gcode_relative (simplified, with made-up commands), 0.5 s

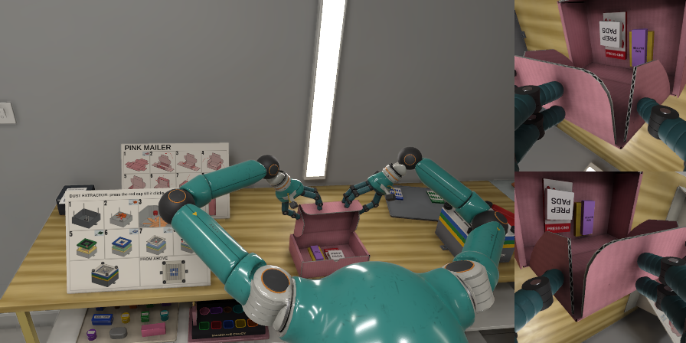R 528 -117 207, 7 62 -78, -21 77 60, 63, tips 0 -40 145, 12 40 147, -12 39 147. L 516 46 207, 15 -61 -78, 11 79 -60, 62, tips 0 40 145, 12 -39 147, -12 -38 146. Base. Camera -565 352 944, 87 -11 -48, -11 -99 3

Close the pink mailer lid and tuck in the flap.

T1 G91 G1 X-11.6 Y-1.3 Z-11.3 A-0.9 B6.1 C-10.6 S61.8
T1 M100 (index) 0.0 -0.9 -1.1
T2 G91 G1 X-24.2 Y-5.6 Z-16.8 A8.9 B-4.2 C-5.8 S62.5
